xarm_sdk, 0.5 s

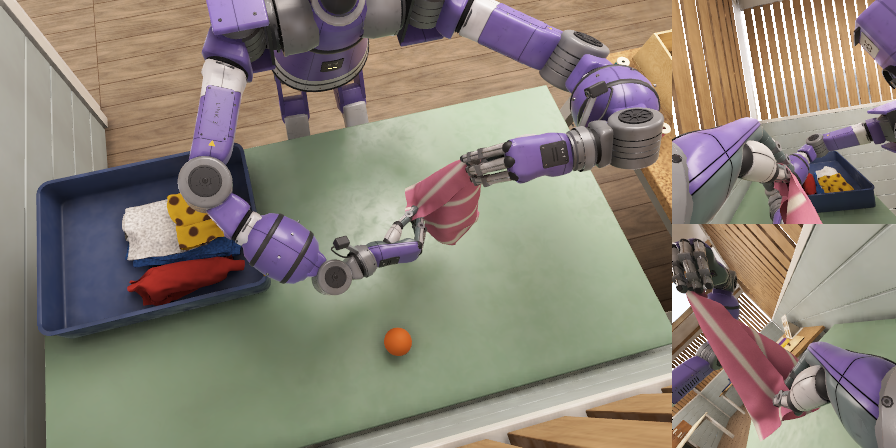R 456 72 193, -79 59 -16, 59 81 4, 0, tips 18 45 125, 16 55 126, 5 43 124, -13 47 122. L 472 128 409, -37 -58 -73, -25 82 -52, 0, tips 15 -46 125, 22 -55 127, 3 -47 126, -13 -47 122. Base. Camera 766 -178 1040, -36 10 -93, 24 97 1
right.set_servo_cartesian([456.2, 71.6, 192.9, 166.7, -80.7, 156.8])
right.set_gripper_position(0)
right.move_thumb(18.4, 45.2, 124.6)
right.move_index(16.3, 54.9, 126.3)
right.move_middle(4.6, 42.8, 123.6)
right.move_ring(-12.8, 46.7, 121.9)
left.set_servo_cartesian([471.5, 127.7, 408.6, -144.6, -26.5, 179.7])
left.set_gripper_position(0)
left.move_thumb(15.3, -46.0, 124.8)
left.move_index(22.0, -55.1, 126.6)
left.move_middle(3.1, -47.4, 125.9)
left.move_ring(-13.0, -47.1, 121.7)
base.move(0.0, 0.0, 0.0)

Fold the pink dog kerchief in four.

right.set_servo_cartesian([463.9, 57.2, 200.2, 151.9, -77.3, 157.0])
right.move_thumb(17.8, 69.3, 113.6)
right.move_index(19.3, 37.5, 119.2)
right.move_middle(4.6, 39.0, 121.3)
right.move_ring(-12.8, 46.6, 121.9)
left.set_servo_cartesian([477.1, 137.3, 407.4, -143.4, -22.4, 180.5])
left.move_thumb(18.3, -73.0, 112.9)
left.move_index(19.5, -37.8, 119.9)
left.move_middle(4.7, -39.5, 121.3)
left.move_ring(-13.0, -47.0, 121.7)
base.move(0.0, 0.1, 0.0)
